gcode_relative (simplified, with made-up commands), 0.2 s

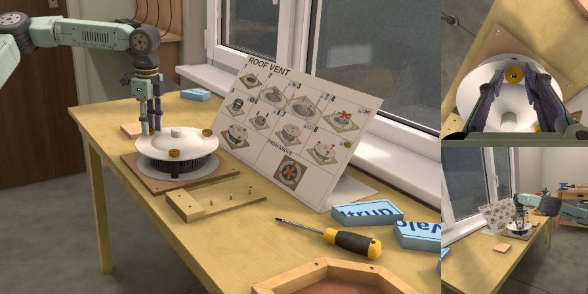R 701 58 101, 0 0 -100, 81 59 0, 35. Base. Camera 264 -1075 568, 47 79 -40, 86 -50 1

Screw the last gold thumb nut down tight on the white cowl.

G91 G1 X0.0 Y0.0 Z0.0 A0.0 B0.0 C0.0 S16.1
